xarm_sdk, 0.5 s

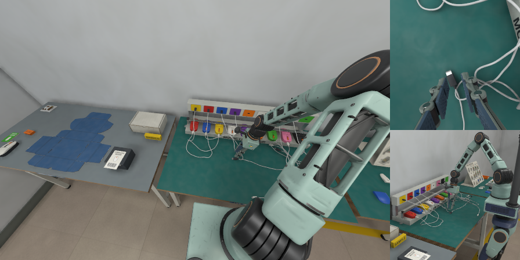R 449 -56 68, 1 18 -98, 100 -6 0, 26. Base. Camera -3 146 770, 64 9 -76, 14 -99 0
arm.set_servo_cartesian([448.9, -56.4, 67.6, 179.8, -10.6, 86.5])
arm.set_gripper_position(160)
base.move(0.0, 0.0, 0.0)

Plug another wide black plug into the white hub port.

arm.set_servo_cartesian([440.5, -61.5, 47.3, 179.9, -10.5, 91.6])
